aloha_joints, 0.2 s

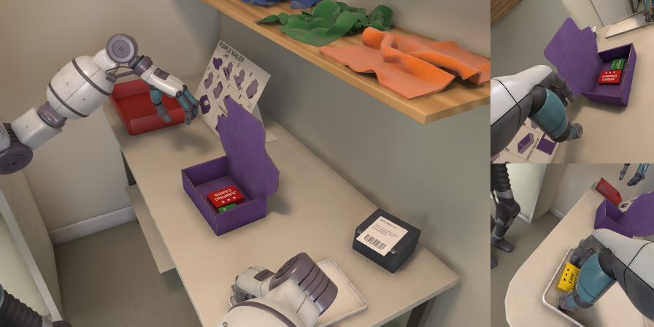R joints 29 53 -36 102 87 -69 -69, 505 -266 24, 0 0 -100, -4 100 0, 78, tips 21 9 153, 30 107 155, 6 107 154. L joints 14 29 14 121 55 -85 -34, 560 351 196, 18 2 -98, -73 67 -12, 50, tips 21 -23 153, 30 -93 154, 6 -93 154. Torso joints 549. Base. Camera 264 -706 779, 36 73 -58, 89 -45 -1
[0.244, 0.509, 0.241, 2.106, 0.952, -1.489, -0.595, 0.42, 0.021, -0.023, 0.153, 0.030, -0.093, 0.154, 0.006, -0.093, 0.154, 0.505, 0.931, -0.628, 1.787, 1.525, -1.207, -1.207, 0.66, 0.021, 0.009, 0.153, 0.030, 0.107, 0.155, 0.006, 0.107, 0.154, 0.549, 0.000, 0.000, 0.000]

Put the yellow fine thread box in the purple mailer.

[0.245, 0.509, 0.241, 2.106, 0.952, -1.489, -0.595, 0.42, 0.021, -0.022, 0.153, 0.030, -0.092, 0.154, 0.006, -0.093, 0.154, 0.505, 0.931, -0.629, 1.786, 1.522, -1.207, -1.207, 0.59, 0.021, 0.013, 0.153, 0.030, 0.103, 0.155, 0.006, 0.103, 0.154, 0.549, 0.000, 0.000, 0.000]
